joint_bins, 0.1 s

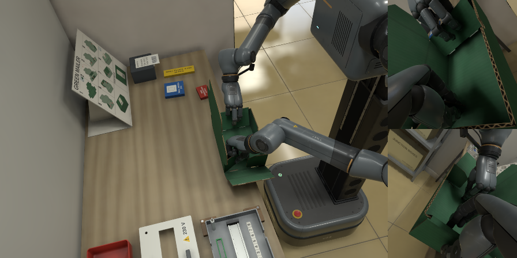R joints 6 48 -42 122 57 -54 -38, 399 -89 855, 9 3 -100, 12 99 4, 36, tips 17 26 123, 26 70 124, 6 88 125, -13 41 64. L joints 3 43 -48 116 23 -44 -16, 447 98 830, 28 10 -95, -40 92 -2, 0, tips 16 -39 123, 24 -53 126, 6 -51 122, -14 -43 56. Torso joints 752. Base. Camera 607 726 1776, -3 -65 -76, -98 19 -12

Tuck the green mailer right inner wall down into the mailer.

131 128 125 127 126 125 126 82 128 129 128 128 127 128 128 127 128 128 128 128 128 128 128 128 128 128 128 0 128 128 128 128 128 128 128 128 128 128 128 128 128 128 128 128
